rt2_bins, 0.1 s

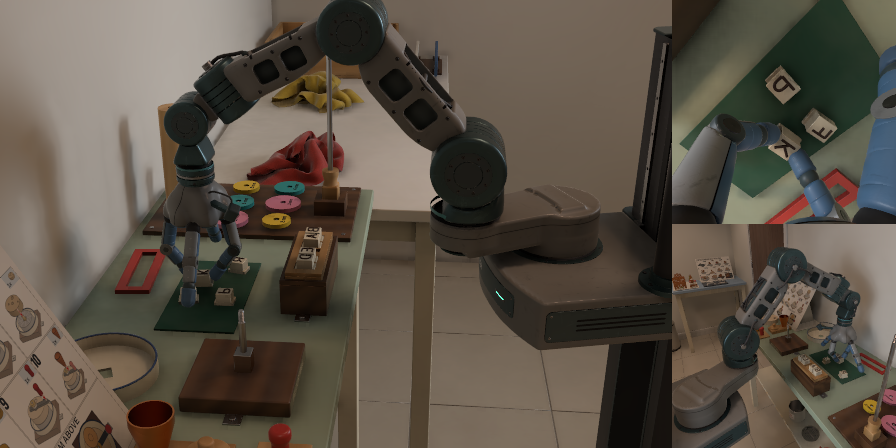R 629 -71 891, 0 1 -100, 98 -20 0, 20, tips 0 -18 157, 116 0 145, 0 20 157, -116 0 145. Camera 588 1283 1577, -12 -90 -41, -99 14 -1

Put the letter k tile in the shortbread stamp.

0 128 128 135 128 128 128 247 128 128 128 126 128 129 128 128 128 130 128 129
